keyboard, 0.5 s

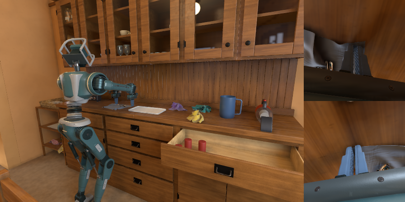R -227 401 1788, -1 100 1, -56 0 -83, 5. L -433 401 1926, 0 100 0, 57 0 82, 6. Base. Camera 599, -1 20 98, 100 3 0

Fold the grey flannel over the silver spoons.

R> d1 r2 z2 L> d1 r3 w3 z3
